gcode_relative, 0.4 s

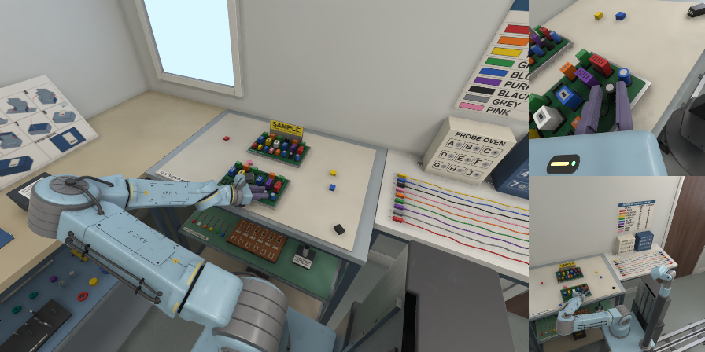R 222 -364 43, -66 -68 -32, -72 70 -1, 21. Base. Head -63 43. Camera -22 111 626, 33 -65 -68, -89 -45 0

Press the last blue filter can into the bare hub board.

G91 G1 X5.4 Y3.0 Z38.5 A0.4 B-3.1 C0.5 S21.5
